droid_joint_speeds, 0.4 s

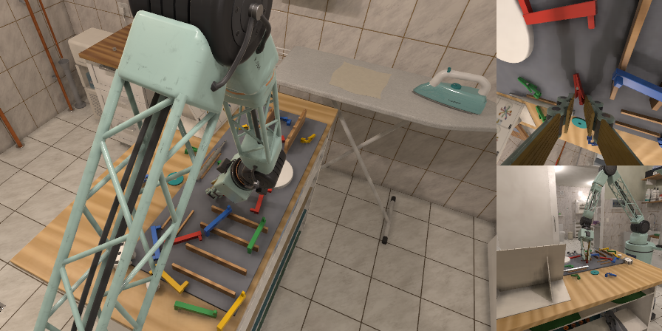R joints 16 36 125 83 35 9, 740 2 891, 35 50 -79, -93 27 -24, 22. Torso joints 60. Base. Camera 70 -247 1726, 68 15 -72, 24 -97 3

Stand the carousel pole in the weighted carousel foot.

[0.00, 0.00, -0.01, -0.03, 0.01, 0.03, 0.80, 0.000, 0.000, 0.000, 0.000]
